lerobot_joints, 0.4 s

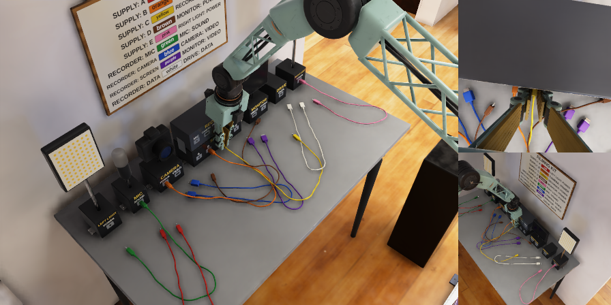R joints 0 61 81 0 28 0, 1008 4 54, 18 0 -98, 0 -100 0, 11. Torso joints 221. Base. Camera 211 726 1168, 49 -46 -74, -72 -69 -4
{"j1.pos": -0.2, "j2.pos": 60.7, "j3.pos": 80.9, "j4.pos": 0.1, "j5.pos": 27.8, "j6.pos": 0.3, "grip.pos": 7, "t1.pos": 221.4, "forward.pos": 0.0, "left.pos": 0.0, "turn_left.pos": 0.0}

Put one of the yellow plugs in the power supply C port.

{"j1.pos": -0.2, "j2.pos": 60.7, "j3.pos": 80.9, "j4.pos": 0.6, "j5.pos": 28.2, "j6.pos": -0.2, "grip.pos": 16, "t1.pos": 221.4, "forward.pos": 0.0, "left.pos": 0.1, "turn_left.pos": 0.0}
